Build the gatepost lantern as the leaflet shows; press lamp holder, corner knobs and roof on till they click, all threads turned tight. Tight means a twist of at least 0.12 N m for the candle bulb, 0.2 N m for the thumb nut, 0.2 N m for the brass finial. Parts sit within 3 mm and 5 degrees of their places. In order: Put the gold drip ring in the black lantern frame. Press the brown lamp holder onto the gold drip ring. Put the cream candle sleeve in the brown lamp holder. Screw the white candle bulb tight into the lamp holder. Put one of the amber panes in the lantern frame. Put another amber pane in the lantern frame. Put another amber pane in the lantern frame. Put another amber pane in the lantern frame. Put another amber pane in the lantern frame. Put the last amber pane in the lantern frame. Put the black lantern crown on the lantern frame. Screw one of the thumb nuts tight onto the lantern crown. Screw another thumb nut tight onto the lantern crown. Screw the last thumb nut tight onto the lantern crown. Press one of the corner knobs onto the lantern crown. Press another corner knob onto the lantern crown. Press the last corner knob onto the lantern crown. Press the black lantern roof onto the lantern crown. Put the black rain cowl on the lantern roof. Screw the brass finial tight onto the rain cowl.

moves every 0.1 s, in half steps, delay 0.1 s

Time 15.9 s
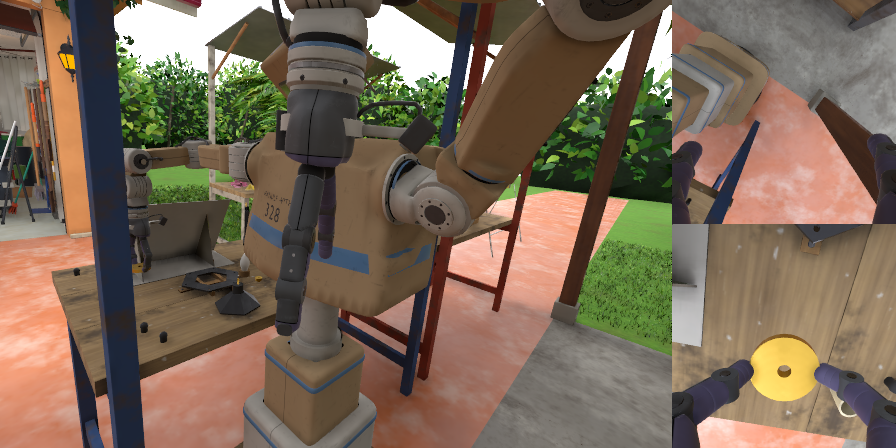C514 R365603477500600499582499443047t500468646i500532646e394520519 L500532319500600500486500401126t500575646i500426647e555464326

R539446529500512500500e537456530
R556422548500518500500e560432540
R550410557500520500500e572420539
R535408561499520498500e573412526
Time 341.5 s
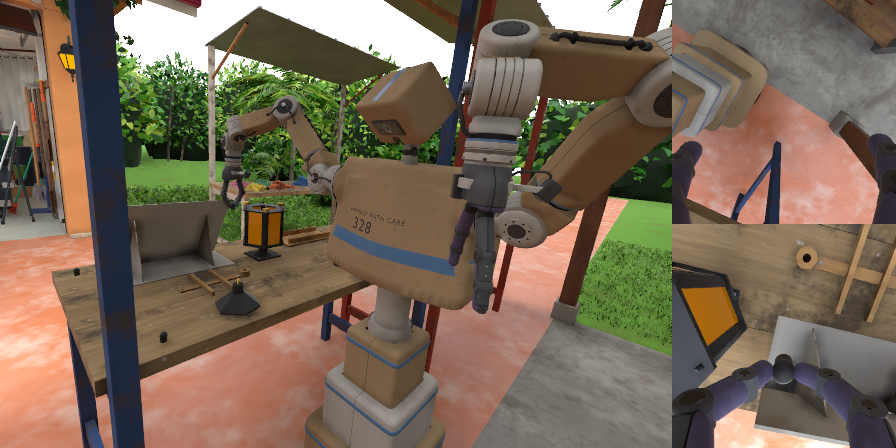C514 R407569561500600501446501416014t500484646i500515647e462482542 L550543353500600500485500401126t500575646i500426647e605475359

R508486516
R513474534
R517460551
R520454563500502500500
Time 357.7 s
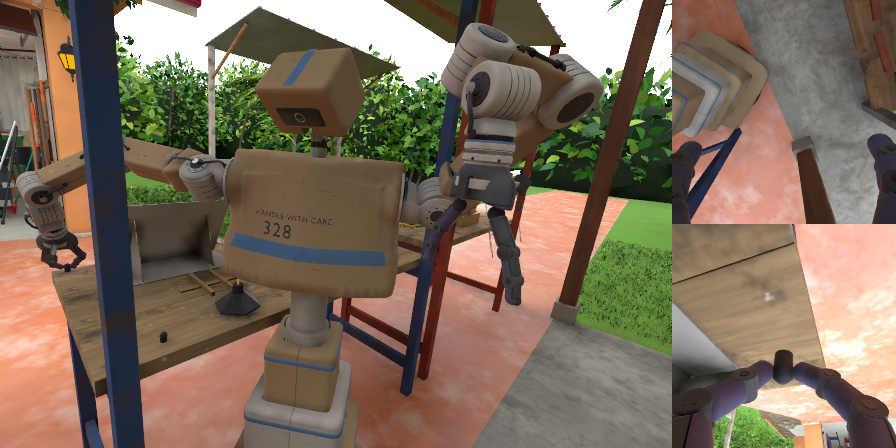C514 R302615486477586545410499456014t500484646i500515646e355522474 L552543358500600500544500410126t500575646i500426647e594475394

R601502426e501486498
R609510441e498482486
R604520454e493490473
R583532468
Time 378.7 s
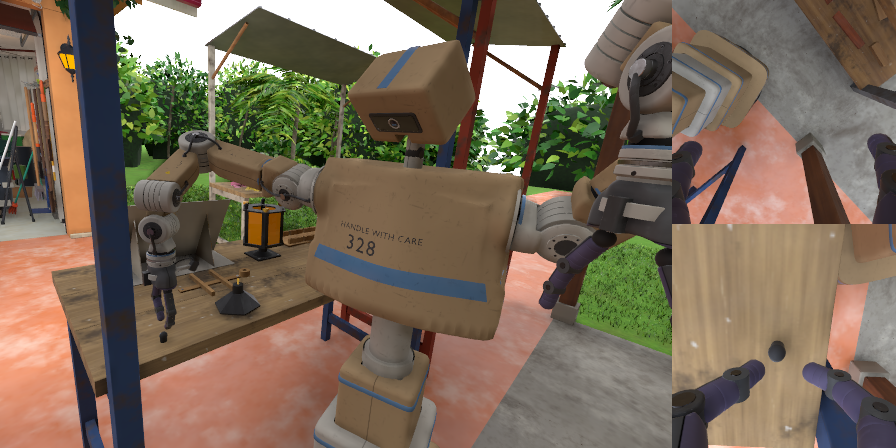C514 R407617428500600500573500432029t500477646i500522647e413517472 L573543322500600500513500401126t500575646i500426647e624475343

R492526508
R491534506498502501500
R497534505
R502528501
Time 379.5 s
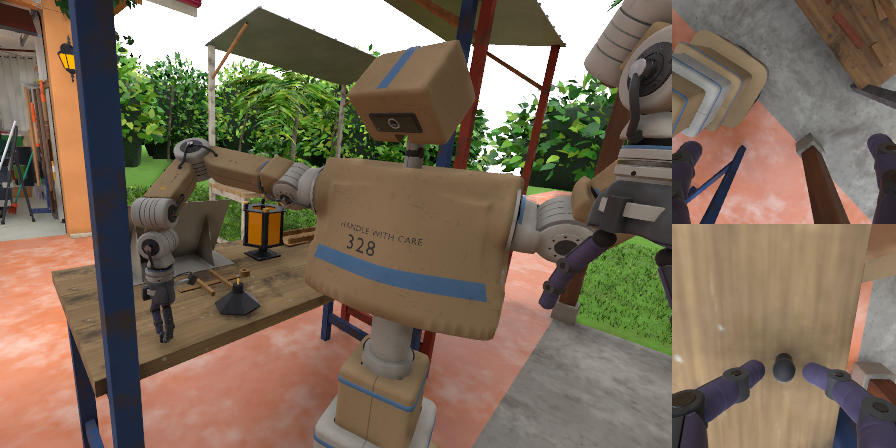C514 R406627429500600500572500431029t500477646i500522647e412522471 L573543322500600500513500401126t500575646i500426647e624475343

hold
Rt500506500i500495500
hold
Rt500506500i500495500
Rt500506500i500495500
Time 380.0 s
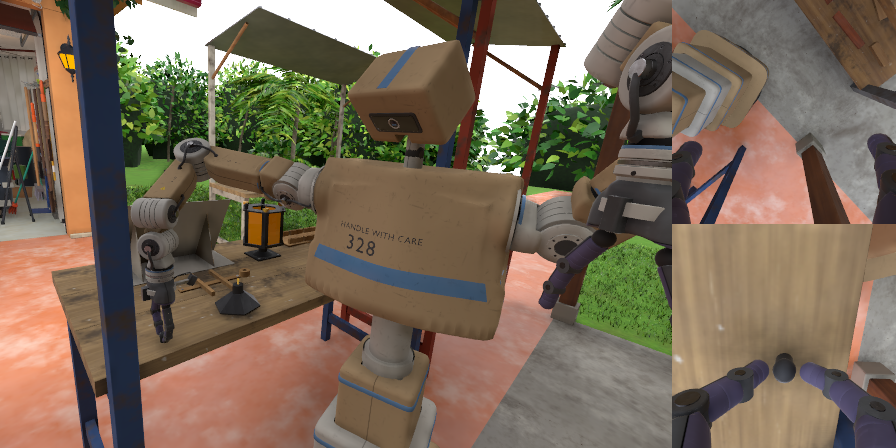C514 R406627429500600499572500431022t500481646i500519647e412522471 L573543322500600500513500401126t500575646i500426647e624475343

Rt500506500i500495500
Rt500502499i500498499
Rt500504497i500493497
Rt500505497i500491496
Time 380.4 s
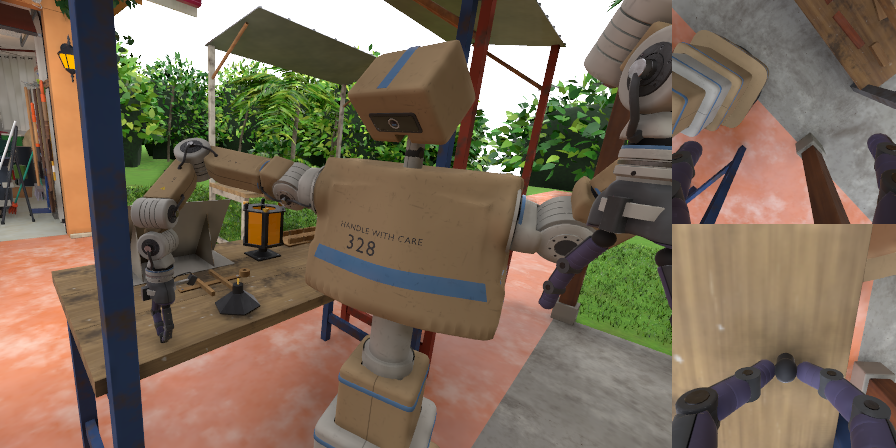C514 R406627429500600499572500431016t500485647i500517647e412522471 L573543322500600500513500401126t500575646i500426647e624475343

R502494501t500506498i500491497
R502492501
R503480503
R503458503
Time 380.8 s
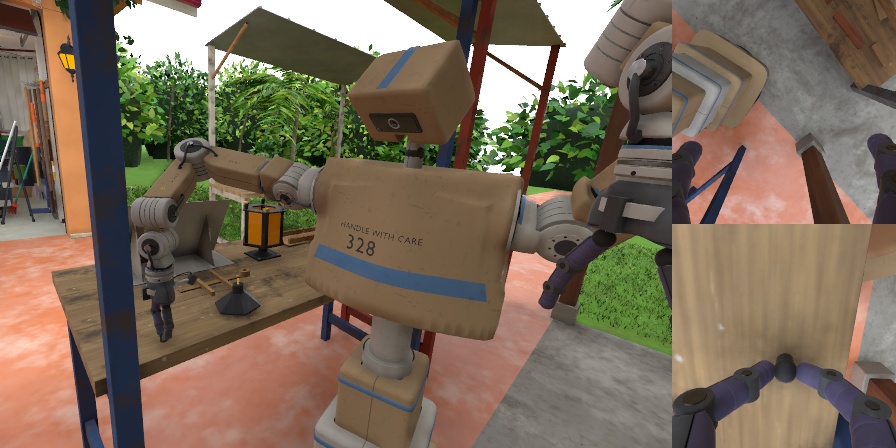C514 R406627429500600500572500431014t500485646i500516646e412522471 L573543322500600500513500401126t500575646i500426647e624475343

R499438511e511470520
R492426525500502500500e520440520
R487420538500506500500
R482416556502512499500
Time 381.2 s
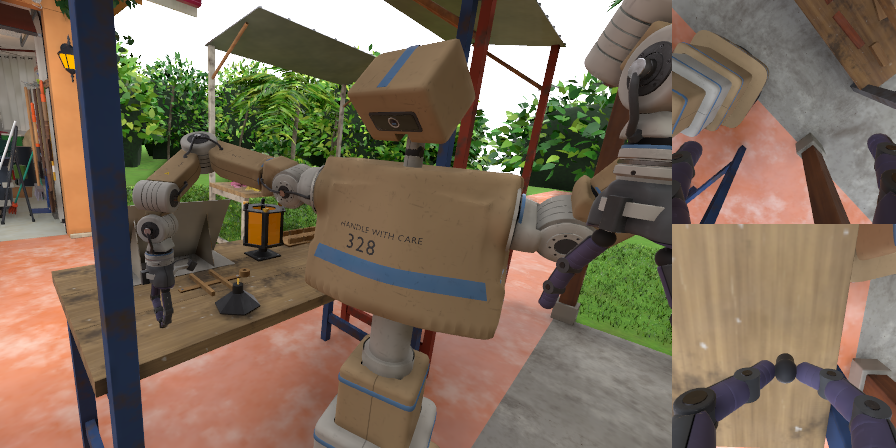C514 R404616431500600499572500431014t500485646i500516646e414515475 L573543322500600500513500401126t500575646i500426647e624475343

R475412573502516499500
R472414582500518500500
R468420585500518500500
R468420585502518499500
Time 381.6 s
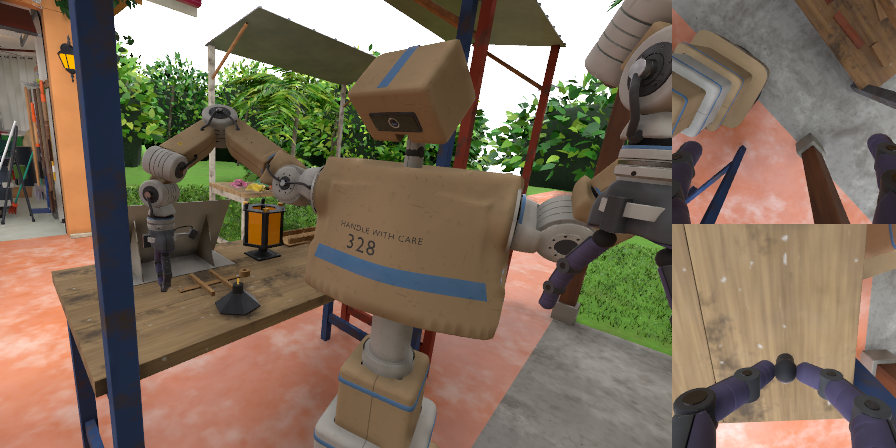C514 R399598445499600499564500423014t500485646i500516646e426497484 L573543322500600500513500401126t500575646i500426647e624475343

R468420585502518499500
R468422583502518499500
R468422585500518500500
R470424582500516500500
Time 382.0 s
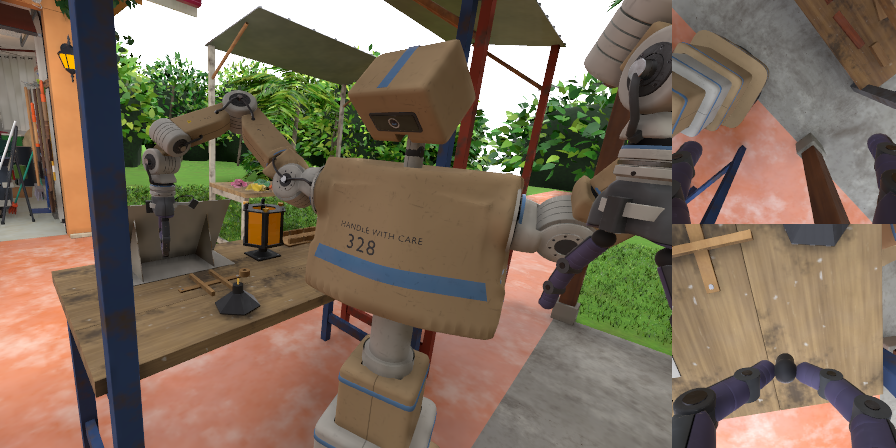C514 R391581463500600499553500415014t500485646i500516646e436487488 L573543322500600500513500401126t500575646i500426647e624475343

R468420585502518499500
R468422585502518499500
R470426584502516499500
R473436577502514501500
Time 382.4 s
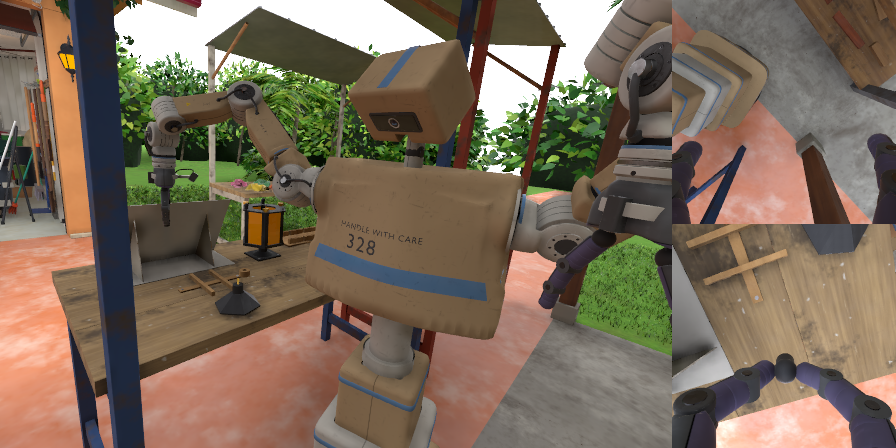C514 R384565481500600499541499409014t500485646i500516646e440482485 L573543322500600500513500401126t500575646i500426647e624475343

R475450571502514501500
R477468564502512499500
R481482555502508499500
R488498540
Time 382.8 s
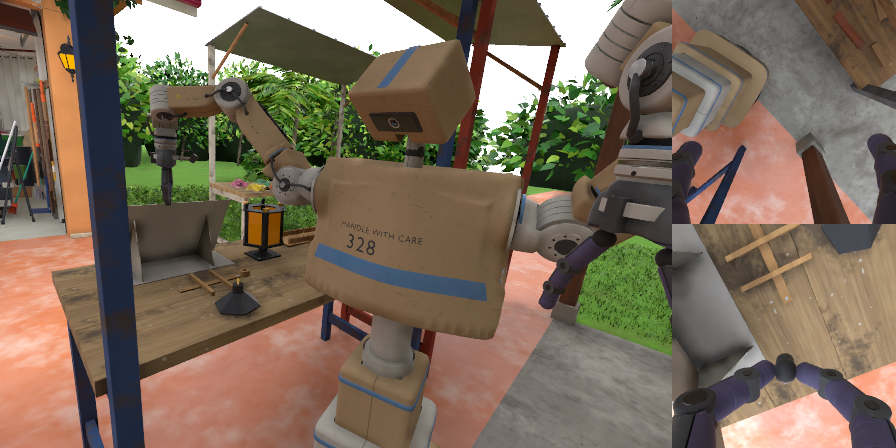C514 R377554496500600499532499405014t500485646i500516646e434482478 L573543322500600500513500401126t500575646i500426647e624475343

R494506526501502502500
R499506513
R502500506
hold
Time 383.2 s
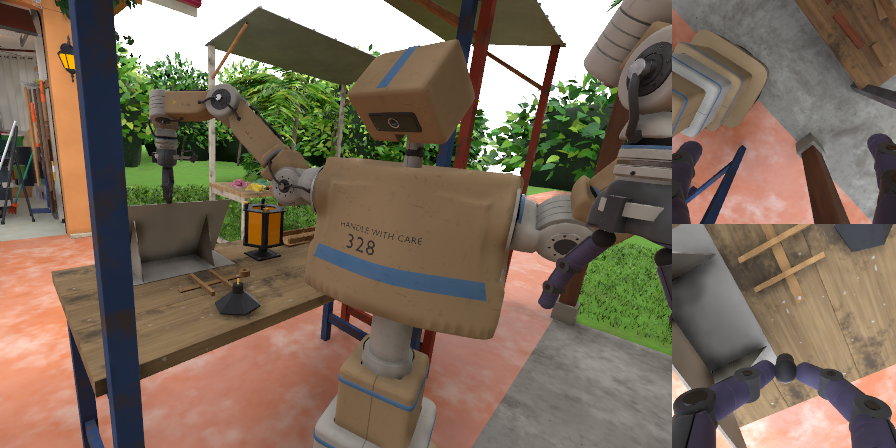C514 R375555502500600499530499405014t500485646i500516646e431486478 L573543322500600500513500401126t500575646i500426647e624475343

hold
hold
hold
R504498499
hold
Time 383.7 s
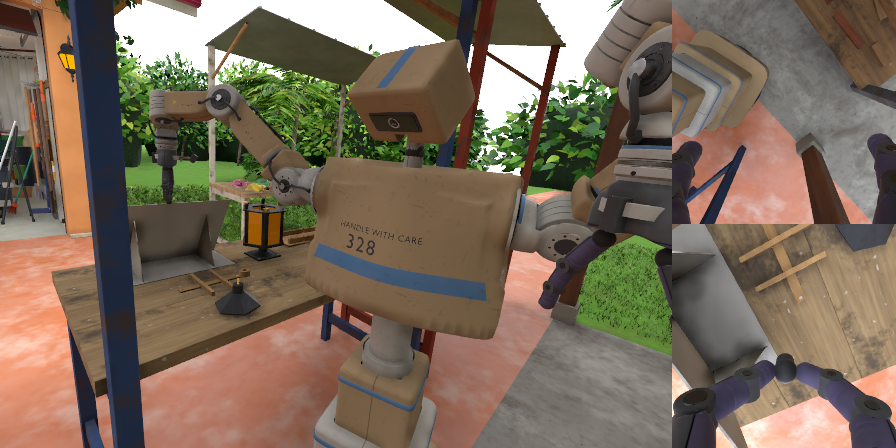C514 R375555503500600499530500405014t500485646i500516646e431486478 L573543322500600500513500401126t500575646i500426647e624475343

hold
hold
B500500497
B498500487
B495500473
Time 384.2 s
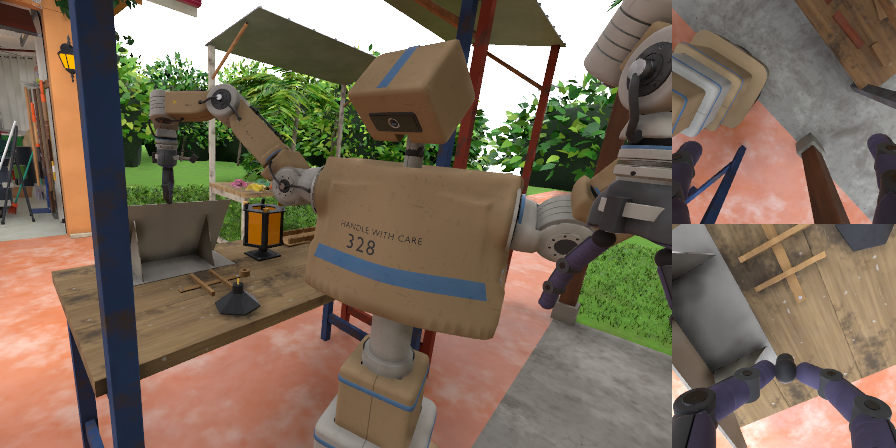C514 R375555503500600499530500404014t500485646i500516646e431486479 L573543322500600500513500401126t500575646i500426647e623475342

B492500459
B490500447
B488501439
R501496498 B487501431
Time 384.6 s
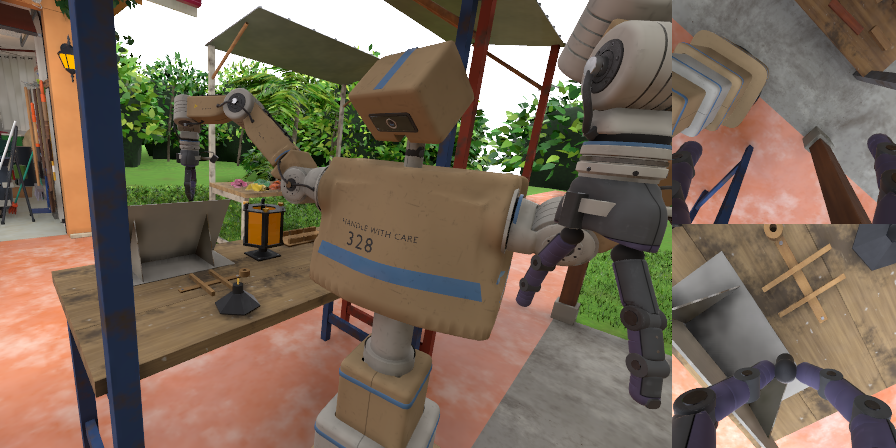C514 R387556525500600499519500402014t500485646i500516646e440486494 L562543322500600500501500400126t500575646i500426647e615475337

B486500428
B486500426
B486501428
B487501433
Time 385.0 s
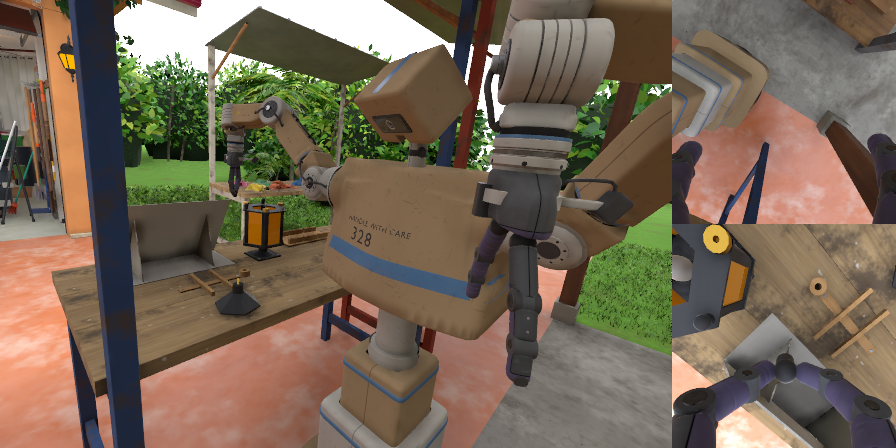C514 R414556561499600500497499400014t500485646i500516646e460486520 L543543326500600500480500402126t500575646i500426647e598475329

B489500441
B491500453
B493500466
B496500480
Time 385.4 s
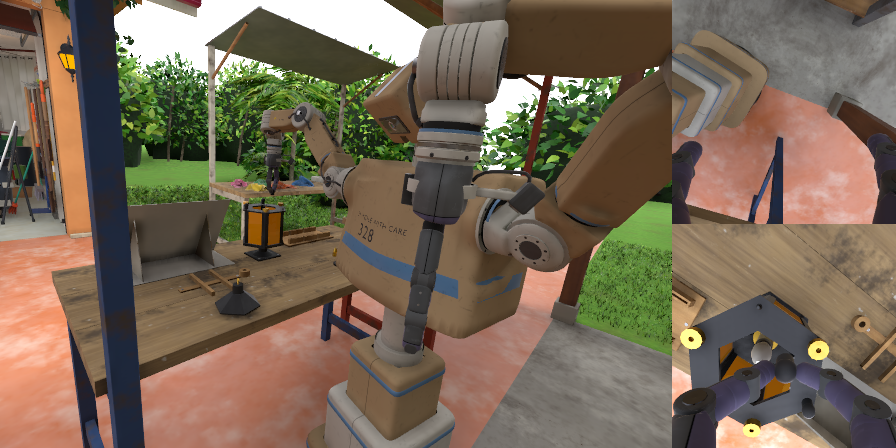C514 R443555586499600500480499402014t500485646i500516646e481486538 L529543332500600500463500407126t500575646i500426647e583475326

hold
hold
hold
hold
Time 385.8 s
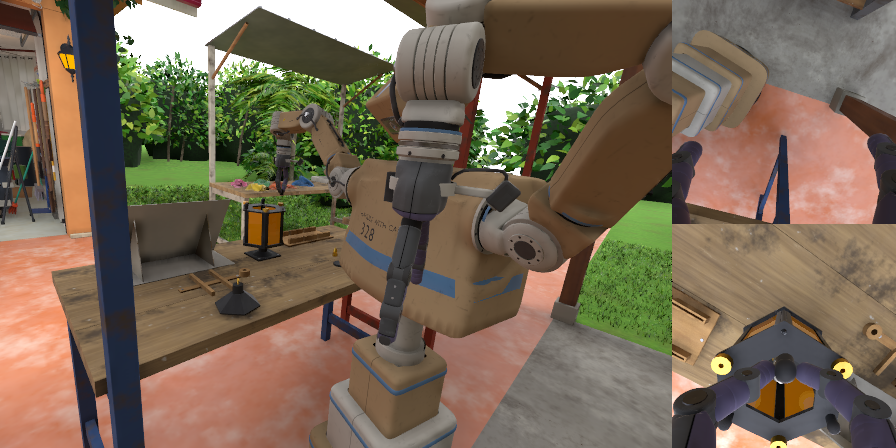C514 R450555591499600500476500403014t500485646i500516646e485486541 L526543334500600500460500408126t500575646i500426647e580475325

hold
R500516500
R496536501
R494538502
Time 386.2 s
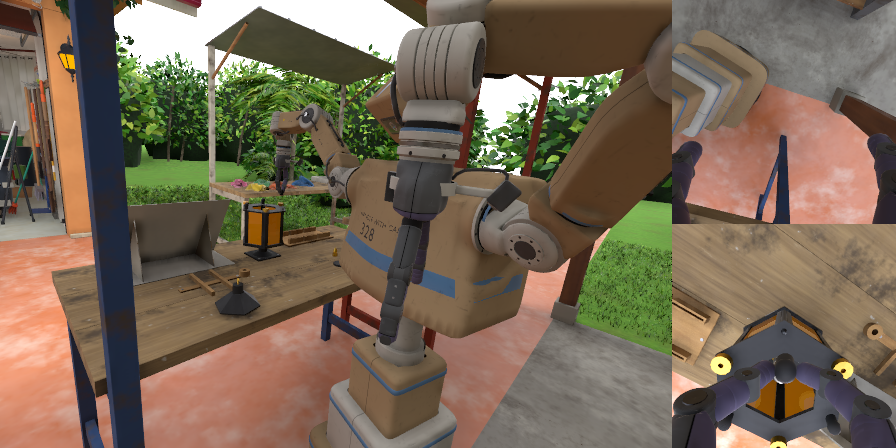C514 R449557591499600500476500403014t500485646i500516646e485486542 L526543334500600500460500408126t500575646i500426647e580475325

R498526499
R501514498
hold
hold
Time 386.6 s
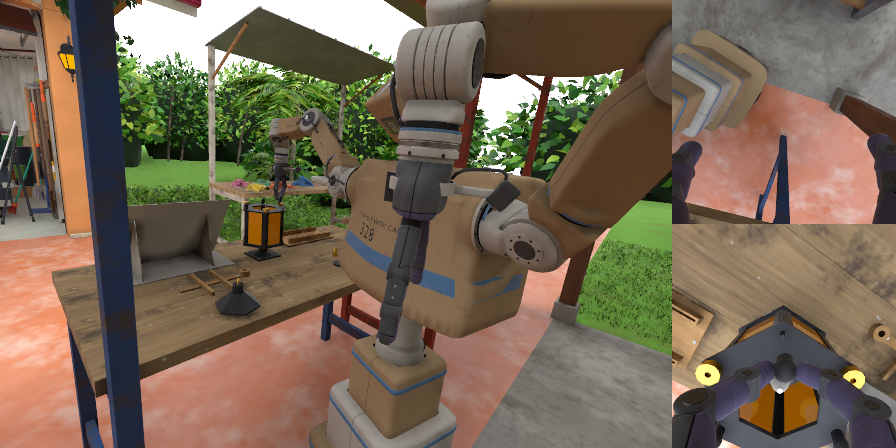C514 R448564591499600500476500403014t500485646i500516646e486489544 L526543334500600500460500408126t500575646i500426647e580475325

hold
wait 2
R504496501
hold
R504496501
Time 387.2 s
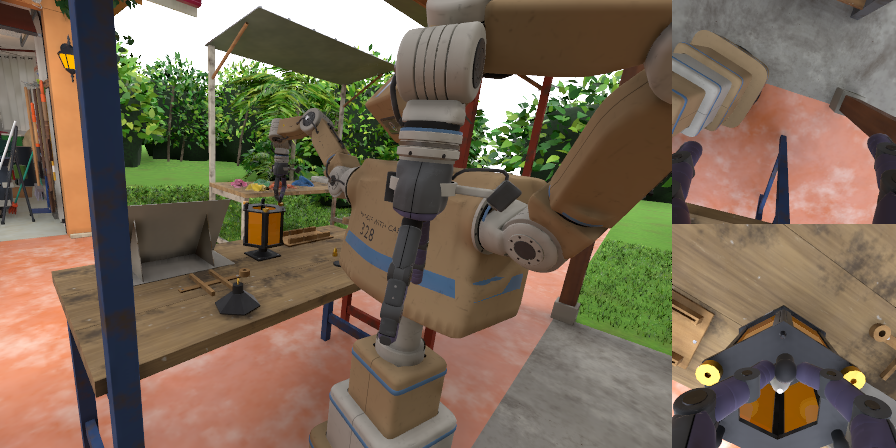C514 R448564591499600500476500403014t500485646i500516646e486489544 L526543334500600500460500408126t500575646i500426647e580475325

hold
hold
hold
R517512495
R529528492502502501500
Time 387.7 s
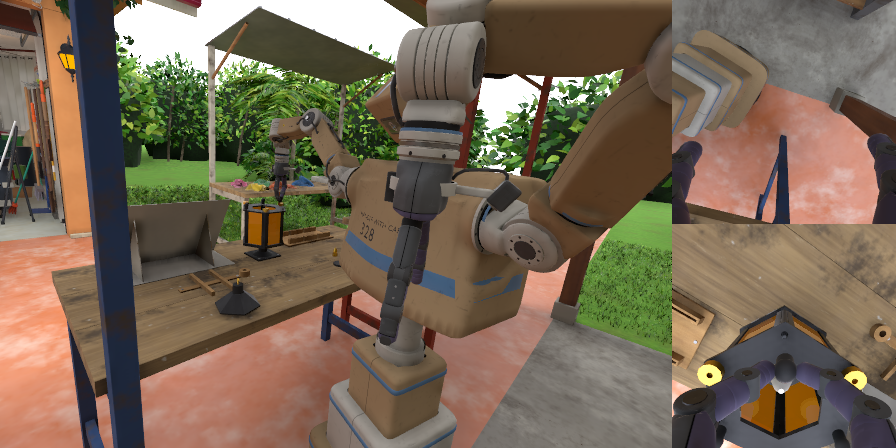C514 R448564591499600500476500403014t500485646i500516646e486489544 L526543334500600500460500408126t500575646i500426647e580475325

R523530494
R512526497
R503516497
hold
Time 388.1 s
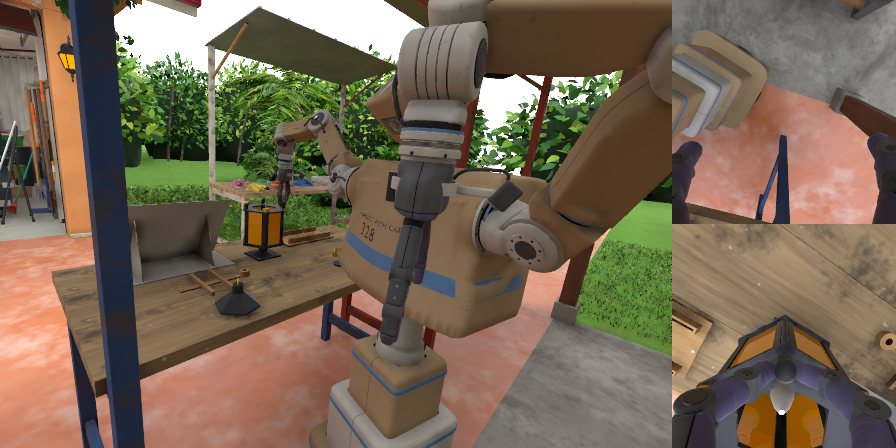C514 R452570590499600501476500403014t500485646i500516646e492490548 L526543334500600500460500408126t500575646i500426647e580475325

hold
hold
R504502499t500508497i500488496
R502508499t500517492i500475488
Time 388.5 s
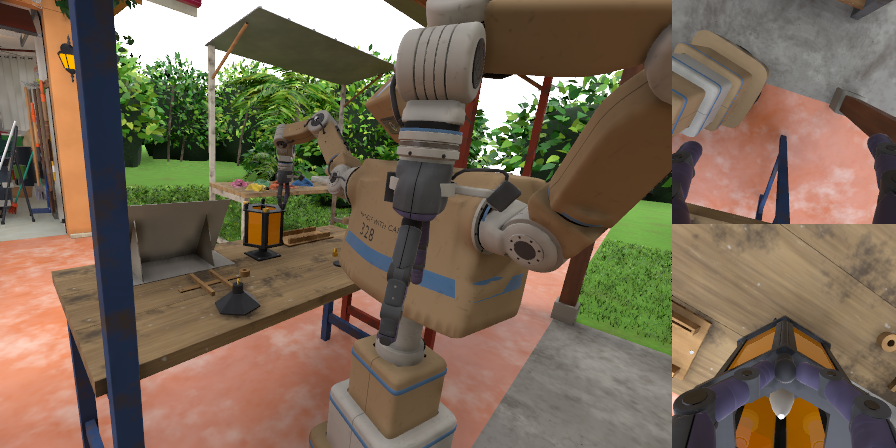C514 R452571590499600501476501403014t500485646i500516646e492490548 L526543334500600500460500408126t500575646i500426647e580475325

R502512499t500526486i500463478
R504512499t500528484i500461475
R504512499
R502512499i500462477
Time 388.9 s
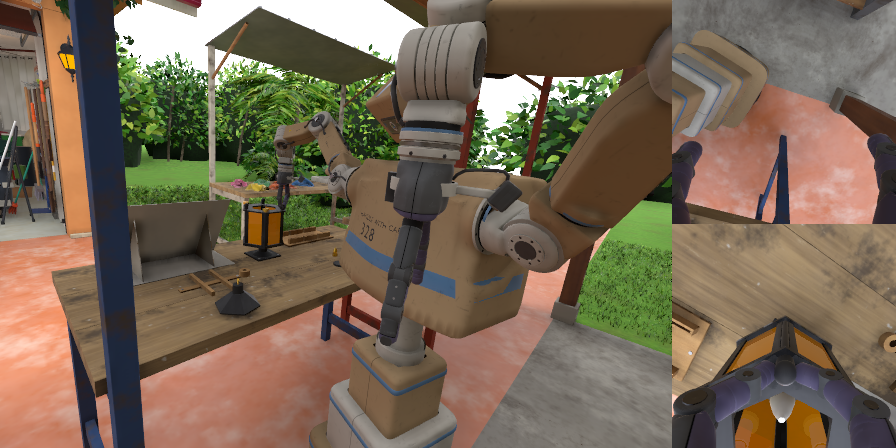C514 R452573590499600501475501403011t500487645i500515645e493491549 L526543333500600500460500408126t500575646i500426647e580475325

hold
hold
R503514497
R503518497
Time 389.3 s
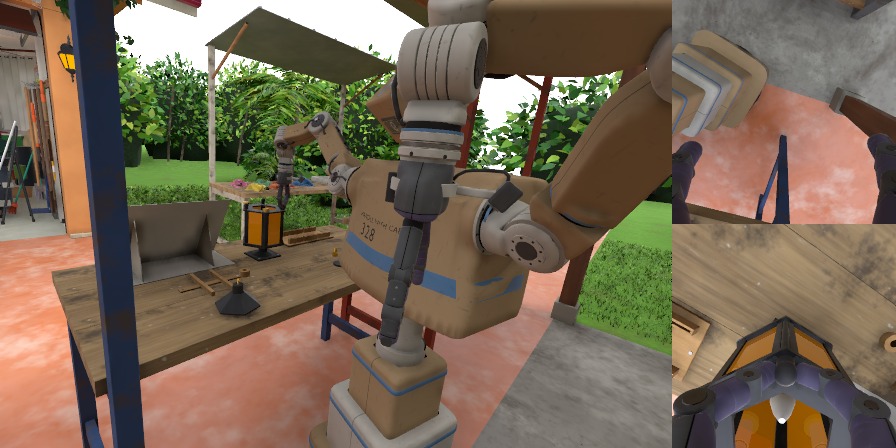C514 R452573591498600501475501403011t500487645i500515645e493491549 L526543333500600500460500408126t500575646i500426647e580475325

hold
hold
hold
R504504499
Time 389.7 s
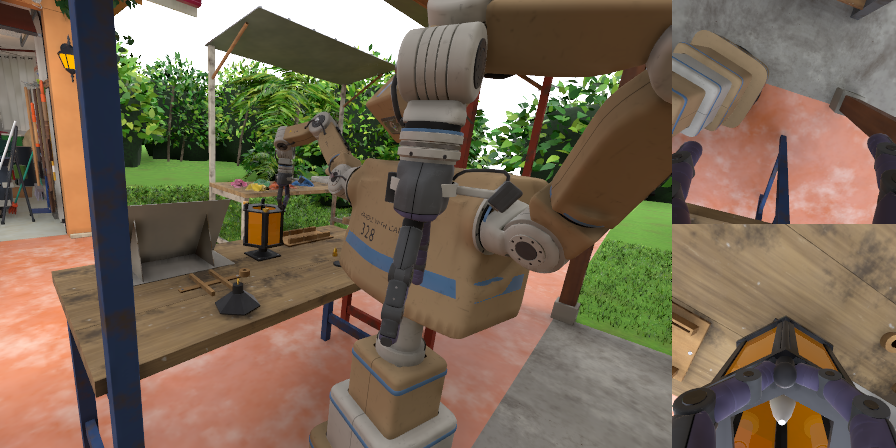C514 R452574590498600501475501403010t500487645i500514644e493492549 L526543333500600500460500408126t500575646i500426647e580475325

R503496497
R503492497
R503490497
Rt500525486i500465480
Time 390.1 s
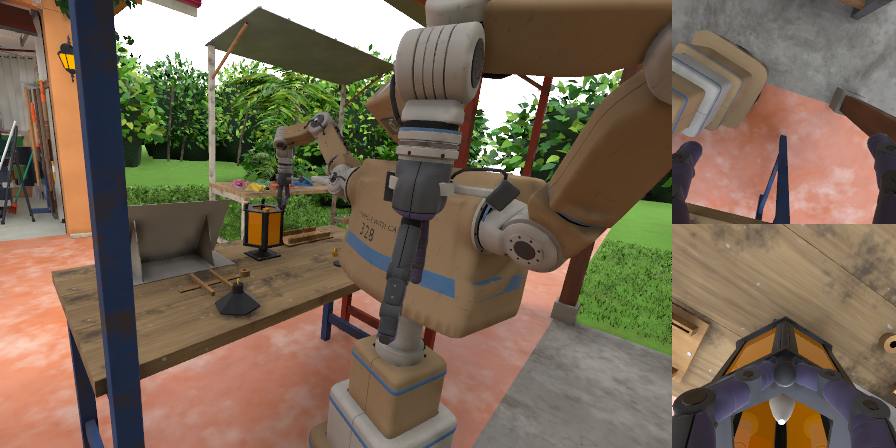C514 R452573591499600501476500403010t500487645i500514645e493491549 L526543334500600500460500408126t500575646i500426647e580475325

Rt500526486i500464479
Rt500527485i500462477
hold
R504496499t500528484i500463477
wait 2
